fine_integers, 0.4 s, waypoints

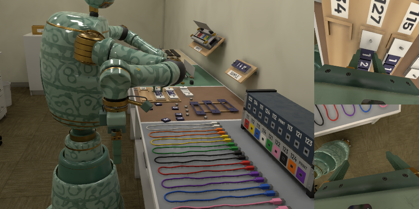R 159 -580 159, 0 0 -100, 0 -100 0, 110. L 425 374 29, -1 0 -100, 100 -1 -1, 35. Base. Camera 155 -1305 557, 15 93 -34, 99 -15 3
15944,-58024,15876,-31414,1,11,11000,42524,37381,2912,-22271,-22065,183,3508,0,0,0

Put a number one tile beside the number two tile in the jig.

15935,-58018,15884,-31416,1,3,11000,42517,37348,2835,-22282,-22063,42,4508,3,1,4
